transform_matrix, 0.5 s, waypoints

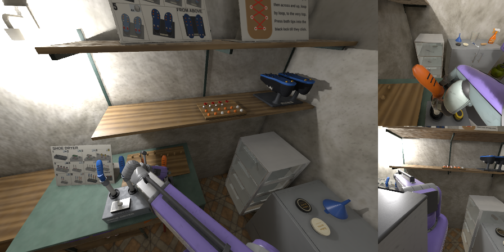R 489 339 247, 56 1 -83, -10 -99 -8, 19, tips 15 28 122, 24 63 123, 6 62 123, -7 29 64, -17 31 56. Base. Camera 42 176 922, 80 2 -60, 3 -100 0
matrix: 0.824 -0.103 0.557 0.489 -0.133 -0.991 0.013 0.339 0.551 -0.084 -0.831 0.247; gripper: 0.019; thumb: 0.015 0.028 0.122; index: 0.024 0.063 0.123; middle: 0.006 0.062 0.123; ring: -0.007 0.029 0.064; little: -0.017 0.031 0.056
base: 0.000 0.000 0.000

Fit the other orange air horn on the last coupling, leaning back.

matrix: 0.863 -0.053 0.502 0.489 -0.085 -0.996 0.040 0.339 0.498 -0.077 -0.864 0.247; gripper: 0.005; thumb: 0.017 0.042 0.118; index: 0.023 0.058 0.122; middle: 0.006 0.058 0.121; ring: -0.008 0.029 0.064; little: -0.017 0.031 0.057
